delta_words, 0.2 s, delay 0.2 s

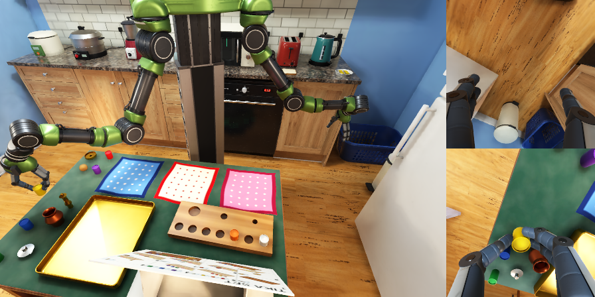R -700 627 548, 0 100 0, 94 0 34, 18, tips 0 -20 144, 12 11 145, -12 20 147. L 690 761 1091, 0 100 0, -32 0 95, 126, tips 0 75 145, 12 -74 147, -12 -74 147. Base. Camera 1534, 0 63 78, 100 0 0

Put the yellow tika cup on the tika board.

R right 64 up 19 away 27 ccw 4 close 15t500509497i500499500m500488496 L right 0 tipaway 0 B500500500
